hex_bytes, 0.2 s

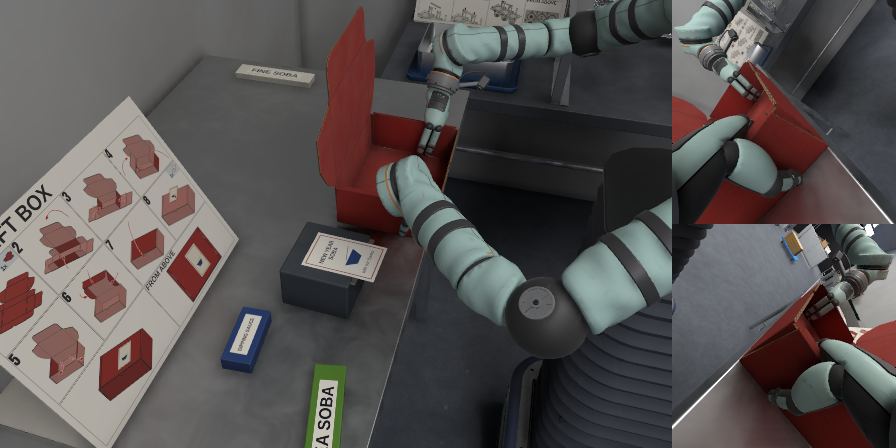R 174 735 1051, -20 98 2, -29 -4 -96, 5, tips 13 34 104, 18 51 104, 3 52 104. L 111 736 814, -12 99 7, -27 4 -96, 4, tips 12 -29 104, 17 -45 105, 4 -45 105. Base. Camera 1556, -1 67 75, 100 1 0

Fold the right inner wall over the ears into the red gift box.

7357E082B7FD7FB80BFFF8008008008008008008008008007297DA81B7FE7FA80FFFF800800800800800800800800800800800800
